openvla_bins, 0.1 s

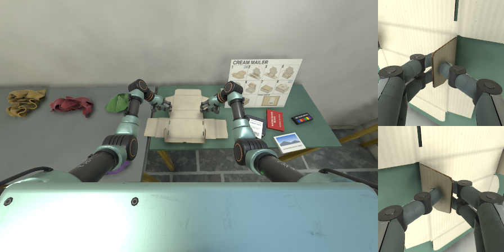R 95 -100 807, -53 33 78, -85 -24 -47, 0, tips 0 -7 143, 12 10 147, -12 9 147. L -134 -105 812, 52 36 78, -86 18 48, 0, tips 0 6 144, 12 -9 147, -12 -9 147. Base. Head 0 60. Camera 711, 0 -50 -87

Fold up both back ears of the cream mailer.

127 127 127 129 124 129 6 128 127 128 128 129 128 128 129 128 128 128 128 128 128 128 0 128 128 128 128 128 128 128 128 128 128 128 128 128 128
